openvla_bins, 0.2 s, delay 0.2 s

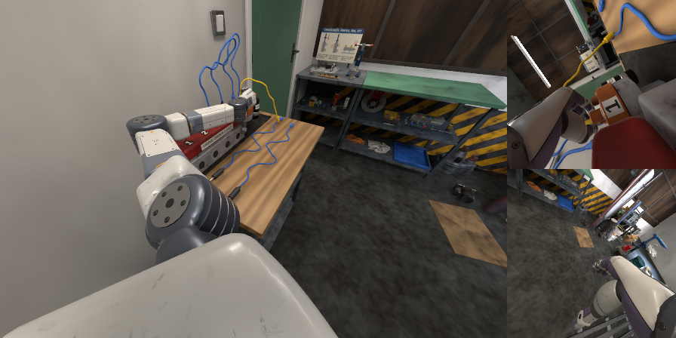R 522 222 268, 0 73 69, 90 -30 32, 96, tips 15 -12 123, 21 106 124, 4 106 125, -13 107 122, -28 104 102. L -58 -348 846, -45 -48 75, -88 38 -29, 11, tips 9 -33 124, 21 -58 126, -1 -60 127, -13 -57 122, -28 -52 109. Base. Head 64 43. Camera 483, 0 -73 -68

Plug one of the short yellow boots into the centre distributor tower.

128 128 128 128 128 128 255 128 128 128 128 128 128 128 128 128 128 128 128 128 128 128 128 128 128 128 128 128 0 128 128 128 128 128 128 128 128 128 128 128 128 128 128 128 128 128 128 128 128
